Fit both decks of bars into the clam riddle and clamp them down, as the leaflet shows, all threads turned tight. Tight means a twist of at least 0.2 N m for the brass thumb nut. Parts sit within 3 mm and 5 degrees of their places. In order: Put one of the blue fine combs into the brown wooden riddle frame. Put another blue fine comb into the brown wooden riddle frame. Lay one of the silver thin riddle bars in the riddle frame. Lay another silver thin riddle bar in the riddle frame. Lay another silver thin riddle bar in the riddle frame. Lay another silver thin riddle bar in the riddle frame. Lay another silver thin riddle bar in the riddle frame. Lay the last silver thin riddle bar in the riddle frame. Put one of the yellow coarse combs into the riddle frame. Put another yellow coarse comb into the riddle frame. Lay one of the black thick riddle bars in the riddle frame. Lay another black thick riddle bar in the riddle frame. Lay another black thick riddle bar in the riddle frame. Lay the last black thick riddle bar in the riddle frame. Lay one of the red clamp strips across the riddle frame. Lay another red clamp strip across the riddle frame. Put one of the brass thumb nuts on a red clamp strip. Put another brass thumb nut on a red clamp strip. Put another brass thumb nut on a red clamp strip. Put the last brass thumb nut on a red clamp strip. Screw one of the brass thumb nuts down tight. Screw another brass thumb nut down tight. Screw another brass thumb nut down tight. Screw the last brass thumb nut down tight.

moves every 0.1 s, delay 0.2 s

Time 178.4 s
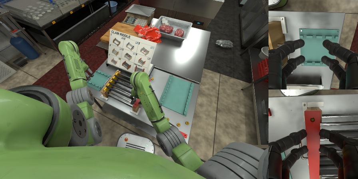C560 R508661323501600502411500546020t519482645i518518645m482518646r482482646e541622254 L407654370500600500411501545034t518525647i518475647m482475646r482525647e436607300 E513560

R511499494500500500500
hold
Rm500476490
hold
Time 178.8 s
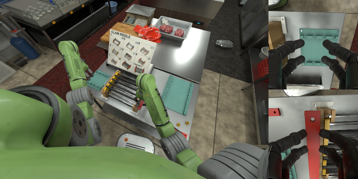C560 R513661320500600502411499546020t519482645i518518645m482518646r482482646e543622252 L407654370500600500411500545034t518525647i518475647m482476646r482525647e436607301 E513560

R499499499
R494501502500500500500
R488502505499500500500
R484503507
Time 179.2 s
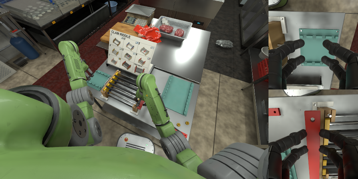C560 R513661320501600502411500546020t519482645i518518645m482518646r482482646e542622252 L407654370500600500411500545034t518525647i518475647m482476646r482525647e436607300 E513560

R484503508499500501500
R489505505
R495506502
R499506499
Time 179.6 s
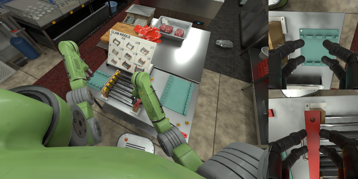C560 R506663324500600500411500546020t519482645i518518645m482518646r482482646e539623258 L407654370500600500411500545034t518525647i518475647m482476646r482525647e436607300 E513560

R501506498
hold
R500500499
hold
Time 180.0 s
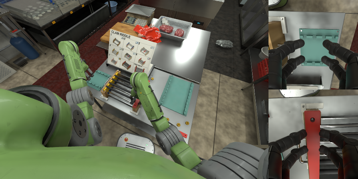C560 R505665324500600500411500546020t519482645i518518645m482518646r482482646e539624258 L407654370500600500411500545034t518525647i518475647m482475646r482525647e436607300 E513560

hold
R501503499
R502507499
R502509499
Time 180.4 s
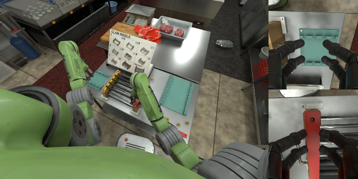C560 R505666324500600500411500546020t519482645i518518645m482518646r482482646e539624258 L407654370500600500411500545034t518525647i518475647m482476646r482525647e436607300 E513560

R501511499
R501511498
Rt500517494i500476490m500474488r500526488
Rt500518493i500474489m500472487r500528487
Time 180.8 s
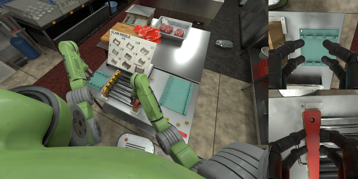C560 R505668325499600500411499546020t519482645i518518645m482518646r482482646e539626258 L407654371500600500411500545034t518525647i518475647m482476646r482525647e436607301 E513560

Ri500474488m500472486r500529486
hold
R501506498
R501503498
R502503499
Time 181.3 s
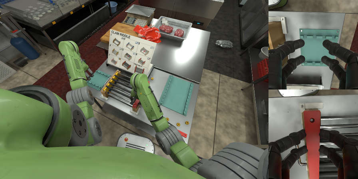C560 R505668325499600500411499546020t519482645i518517644m482518645r482482646e538626259 L407654371500600500411500545034t518525647i518475647m482475646r482525647e436607301 E513560

hold
R502503497
hold
R501503498
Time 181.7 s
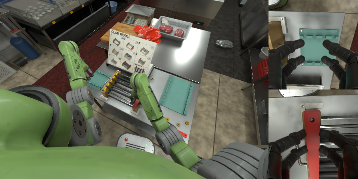C560 R505667325500600500411500546020t519482645i518517644m482518645r482482646e539625258 L407654371500600500411500545034t518525647i518475647m482476646r482525647e436607301 E513560

R500500499
R500503498
R501506498
R501504499m500473487r500528487
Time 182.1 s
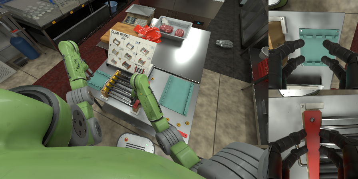C560 R505668324500600500411500546020t519482645i518518645m482518645r482482646e539626257 L407654370500600500411500545034t518525647i518475647m482475646r482525647e436607300 E513560

hold
Ri500475489m500474488r500527488
hold
R501499499500500500500
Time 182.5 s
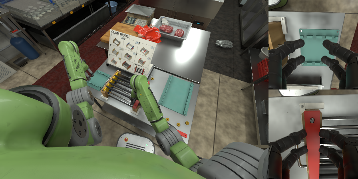C560 R505670324500600500411500546020t519482645i518518645m482518645r482482645e539627258 L407654370500600500411500545034t518525647i518475647m482475646r482525647e436607301 E513560

hold
hold
R501500499
hold
Rt500511496i500483494m500482493r500518493 Lt500502500i500498500m500497500r500502500
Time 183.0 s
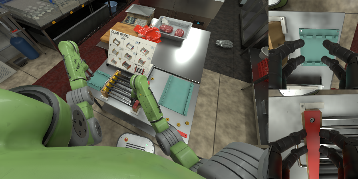C560 R505669324500600501411500546020t519482645i518518645m482518646r482482646e539627257 L407654370500600500411500545034t518525647i518475647m482476646r482525647e436607300 E513560

Rt500503499i500496499m500496499r500504499
Rt500499500i500501500m500501500r500499500 Li500498500m500498500
Rt500499500m500501500r500499500
Rt500498500i500501500m500501500r500498500
Rt500498500i500502500m500501500r500498500
Rt500497500i500503500m500503500r500496501
Rt500499500r500496501
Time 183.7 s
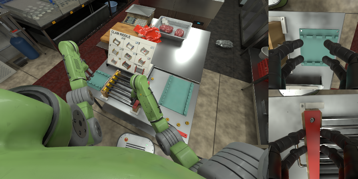C560 R505669324500600500411500546025t519479646i518521646m482521646r482480646e539627257 L407654370500600500411500545038t518527647i518473647m482473647r482527647e436607300 E513560

Ri500501500m500501500
Rm500501500r500495501
R501496499t500498500i500501500m500502500
R501488499t500497501i500502501
